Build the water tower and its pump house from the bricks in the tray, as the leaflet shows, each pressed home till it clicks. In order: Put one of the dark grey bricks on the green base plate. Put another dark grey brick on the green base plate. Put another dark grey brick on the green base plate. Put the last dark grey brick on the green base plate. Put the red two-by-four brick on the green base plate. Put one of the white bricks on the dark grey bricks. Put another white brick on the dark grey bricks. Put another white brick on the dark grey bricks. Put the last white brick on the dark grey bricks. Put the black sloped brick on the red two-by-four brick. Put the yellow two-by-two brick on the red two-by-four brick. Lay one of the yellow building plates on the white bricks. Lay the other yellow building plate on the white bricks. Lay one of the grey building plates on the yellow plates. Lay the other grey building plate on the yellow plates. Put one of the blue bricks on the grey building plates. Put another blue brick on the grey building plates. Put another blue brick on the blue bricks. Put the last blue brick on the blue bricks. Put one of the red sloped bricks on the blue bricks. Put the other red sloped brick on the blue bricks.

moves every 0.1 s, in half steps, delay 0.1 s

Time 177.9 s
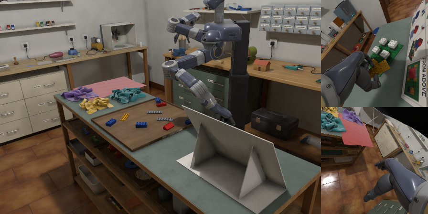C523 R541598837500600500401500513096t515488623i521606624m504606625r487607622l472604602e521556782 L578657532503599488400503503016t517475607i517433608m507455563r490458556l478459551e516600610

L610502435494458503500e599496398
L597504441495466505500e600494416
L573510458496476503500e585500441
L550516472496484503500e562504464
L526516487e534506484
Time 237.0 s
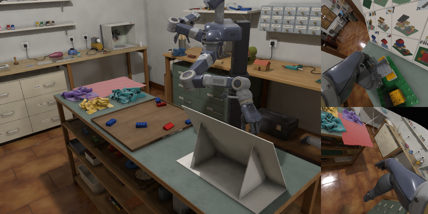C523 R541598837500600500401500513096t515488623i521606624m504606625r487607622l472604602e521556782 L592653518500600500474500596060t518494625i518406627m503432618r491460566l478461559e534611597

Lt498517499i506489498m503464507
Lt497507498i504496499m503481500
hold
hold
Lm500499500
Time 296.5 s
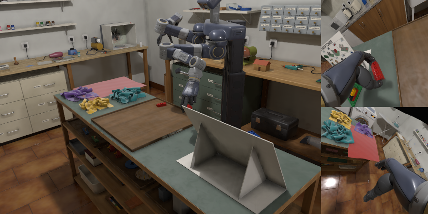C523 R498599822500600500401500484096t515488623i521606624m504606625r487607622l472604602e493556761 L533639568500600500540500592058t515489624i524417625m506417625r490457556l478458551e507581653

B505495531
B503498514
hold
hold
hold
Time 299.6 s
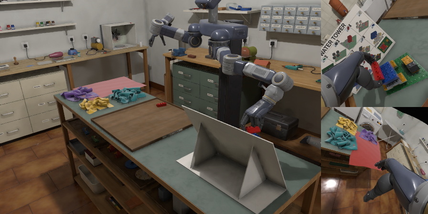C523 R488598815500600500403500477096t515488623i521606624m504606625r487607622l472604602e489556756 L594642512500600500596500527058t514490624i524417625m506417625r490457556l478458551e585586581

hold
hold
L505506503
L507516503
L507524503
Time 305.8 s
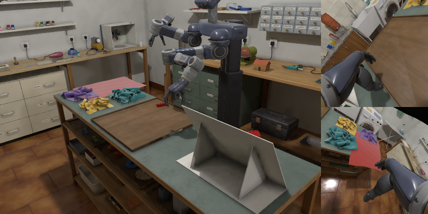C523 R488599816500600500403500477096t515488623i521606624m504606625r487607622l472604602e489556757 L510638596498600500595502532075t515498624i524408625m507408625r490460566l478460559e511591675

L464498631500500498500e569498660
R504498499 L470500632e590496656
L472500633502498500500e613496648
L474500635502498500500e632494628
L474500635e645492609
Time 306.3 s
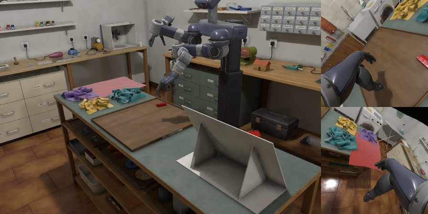C523 R488599816500600500403500477096t515488623i521606624m504606625r487607622l472604602e489555757 L500638632499600500594501534075t515498624i524408625m507408625r490460566l478460559e538590716

L476506633e643496579
L476528622502500500500e628504555
L479556606
L487576570
L494582534500498500500
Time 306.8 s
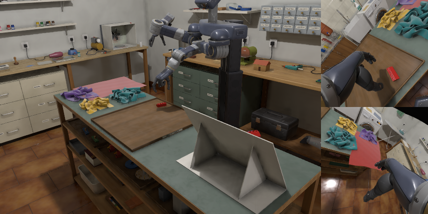C523 R488599816500600500403500477096t515488623i521606624m504606625r487607622l472604602e489555756 L493647664500600500594500533075t515498624i524408625m507408625r490460566l478460559e569594729

L500568510
L502546502
L504522499
hold
hold
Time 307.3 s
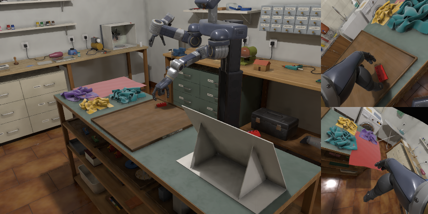C523 R488599816500600500403500477096t515488623i521606624m504606625r487607622l472604602e489555756 L493660667500600500594500535075t515498624i524408625m507408625r490460566l478460559e572600728

L502498498
L502504498
L499524494e491510496
L496544491
L497548493
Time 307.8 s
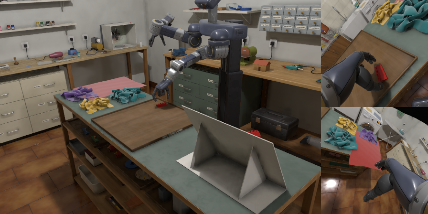C523 R488599816500600500403500477096t515488623i521606624m504606625r487607622l472604602e489556756 L493664666500600500594500535075t515498624i524408625m507408625r490460566l478460559e571603728

L501542496t500494500i500505500m500504500
L504524499t500493500i500506500m500505500
L504506499500500500500t500493500i500506500m500505500
L502500500t500494500i500506500m500505500
Lt500494500i500506500m500505500
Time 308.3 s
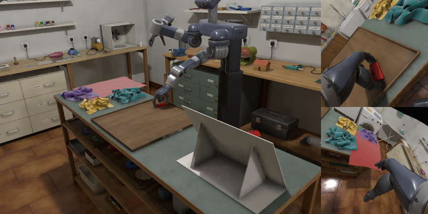C523 R488599816500600500403500477096t515488623i521606624m504606625r487607622l472604602e489556756 L492671666500600500594500535063t515491624i524414625m507413625r490460566l478460559e571607726

Lt500500501i500501500m500505500
Lt501494500i499503500m499502499
Lt502482499i499508500m499506499r500499498l501500498
Lt502470495i499513499m499511498r500500497
Lt502469495i499515499m500513498r500500497l501499497
L502494500t502470494i499517498m500515497r500500497
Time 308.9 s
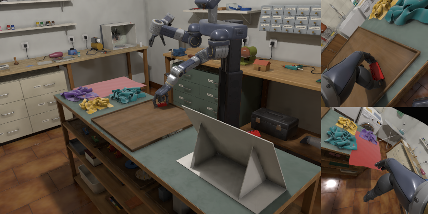C523 R488599816500600500403500477096t515488623i521606624m504606625r487607622l472604602e489556756 L492671666500600500594500534058t515489624i524416625m506415625r490460564l479460557e571607726

L502470500r500500497l500500498
L502442498r500500497l500500498
L502410498r500500497l500500498e486440513
L504386497e484422513
L503372493500502500500r500499497l500499498e481420508
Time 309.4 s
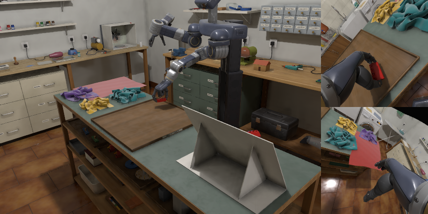C523 R488599816500600500403500477096t515488623i521606624m504606625r487607622l472604602e489556756 L492656666500600500594500534058t515488624i524416625m506416625r490460559l479460554e569595729

L505372485e480426504
L512386455e456434494
Re500500498 L518410421r499499499l500499498e423454478
L523446394502502500500
L526478377
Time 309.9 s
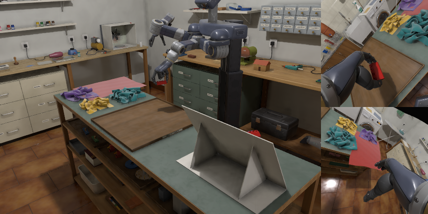C523 R488599816500600500403500477096t515488623i521606624m504606625r487607622l472604602e489555756 L495626654500600500594500533058t515488624i524416625m506416625r490459557l478458551e553580725

L528494369500502500500t502470494r500498499e366468413
L528498369e372470394
L530498368e383476375
L534500367e397486363
L536500369500502500500e415488353
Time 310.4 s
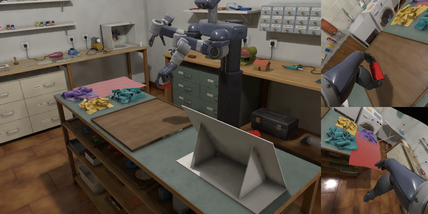C523 R488599816500600500403500477096t515488623i521606624m504606625r487607622l472604602e489555757 L502625619500600500595500532058t515488624i524416625m506416625r490457556l478458551e520573695

L541500372e437490349
L550500375e457492349
L558500377498500500500e477492348
L567500382
L574498386
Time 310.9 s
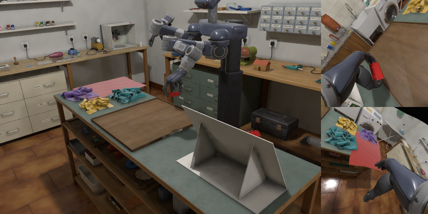C523 R488599816500600500403500477096t515488623i521606624m504606625r487607622l472604602e489555757 L514625585500600500595499531058t515488624i524416625m506416625r490457556l478458551e510570653

L581500391500502500500e522504359
L587500398e538500365
L594498405e550500375
L601500410498500500500e559504383
L607500417e571506389
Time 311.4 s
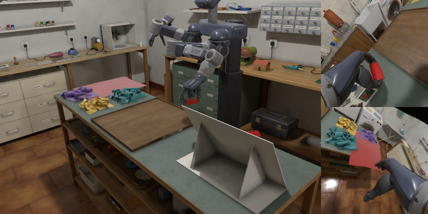C523 R488599816500600500403500477096t515488623i521606624m504606625r487607622l472604602e489555757 L537625557500600501596499529058t514488624i524416625m506416625r490457556l478458551e521571617

L610498422e577508400
L613498428500500500500e587506408
L613498430500502500500e598508414
L613500430e606504425
L613502432498500500500
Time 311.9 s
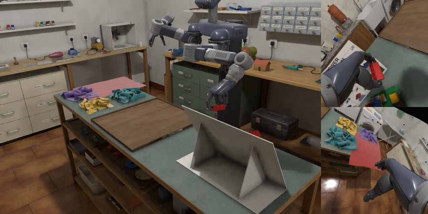C523 R488598816500600500403500477096t515488623i521606624m504606625r487607622l472604602e489555757 L567625536500600501596499528058t514488624i524416625m506416625r490457556l478458551e546573592

L610514435
L601532440498500500500
L571554456
L542566474
L518558488498500500500
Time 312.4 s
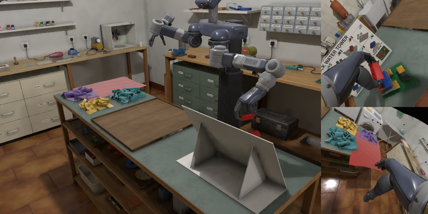C523 R489598816500600500403500477096t515488623i521606624m504606625r487607622l472604602e489555756 L591635520500600501596500527058t514488624i524416625m506416625r490457556l478458551e573581582

L506538499e511518496
L500518502e502502498
Le498500500
hold
hold
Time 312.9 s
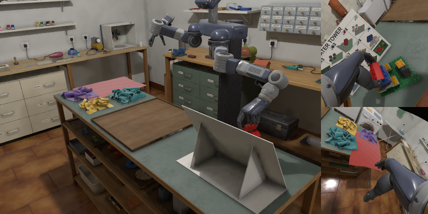C523 R488598816500600500403500477096t515488623i521606624m504606625r487607622l472604602e489555756 L593642519500600500596500527058t514488624i524416625m506416625r490457556l478458551e574583582

L505502503
L505506505
L505508505
L501510504
L502516502
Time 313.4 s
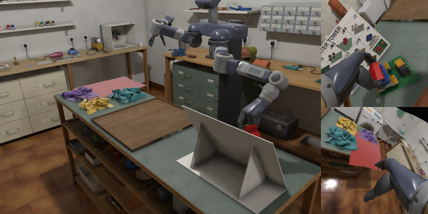C523 R488598816500600500403500477096t515488623i521606624m504606625r487607622l472604602e489555756 L593644519500600500596500528058t514488624i524416625m506416625r490457556l478458551e574584582

L502520500
L502516500
L500510502
L500508502
L502510502
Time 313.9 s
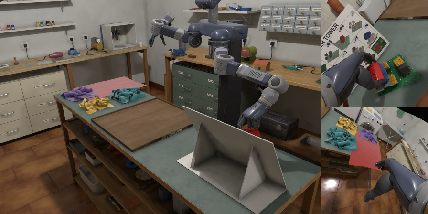C523 R488598816500600500403500477096t515488623i521606624m504606625r487607622l472604602e489555756 L593648519500600500596500528058t515489624i524416625m506416625r490457556l478458551e575587582

L502508502
hold
hold
L500510502503500493500t502466492i498518498m500516497
L500514500504500489500t502465492i498519498m500517497
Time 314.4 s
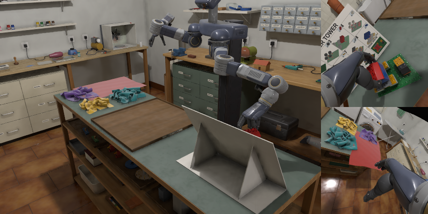C523 R488598816500600500403500477096t515488623i521606624m504606625r487607622l472604602e489555756 L593648519502600500596498528058t514489624i524416625m507416625r490457556l478458551e575587582

L500518500
L500522502
L502524502499500504500
L504526501498500509500
L506528501498502511500t504464492m499517497
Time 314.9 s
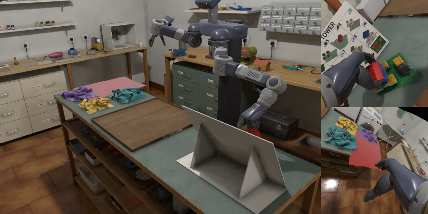C523 R488599816500600500403500477096t515488623i521606624m504606625r487607622l472604602e489555756 L593649519501600499596499528058t514489624i524417625m507416625r490457556l478458551e575588582

L506528501500502510500
L504528501
hold
hold
hold
L502512502t503466493i499518498m500516497
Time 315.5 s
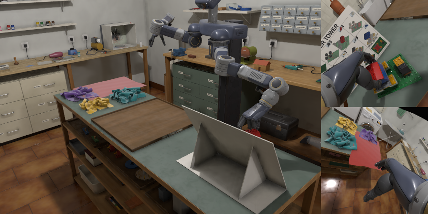C523 R488599817500600500403500477096t515488623i521606624m504606625r487607622l472604602e489556756 L593649519497600498596503527057t514488624i523416625m506416625r490457556l478458551e577588582

L504500501t502474496i499513499m500512498e500490500
L504500499t501491500i500505500m500504500
L502500502t500501500i500499500m500499500
L503500504t500502500i500498500m500498500
Lt500503500i500497500m500497500
